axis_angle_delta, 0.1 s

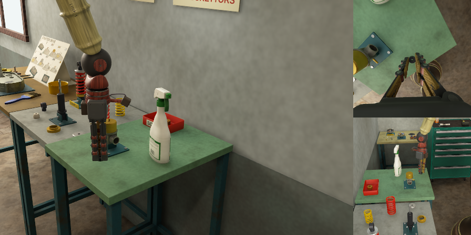R 567 -117 56, 1 0 -100, -54 -84 0, 19. Camera 140 -963 539, 61 71 -36, 77 -64 5

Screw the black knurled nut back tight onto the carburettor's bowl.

position: 0.1 0.1 4.4; rotation: 0.19 0.98 0.10 0.2; gripper: 1.0
